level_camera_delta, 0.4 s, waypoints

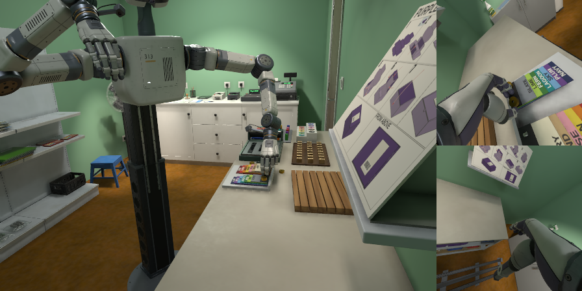R -283 35 776, 0 100 0, 64 0 -77, 96, tips 15 -12 123, 21 106 124, 4 106 125, -13 107 122, -28 104 102. L 188 497 1203, -1 100 0, 23 0 97, 30, tips 15 -24 124, 24 -69 125, 7 -69 125, -10 -40 66, -21 -39 60. Base. Camera 559, -1 29 96, 100 5 0

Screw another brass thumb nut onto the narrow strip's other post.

R500500500 L499499500500451500499t500500500i500500500m500500500r500500500l500500500 B500500500
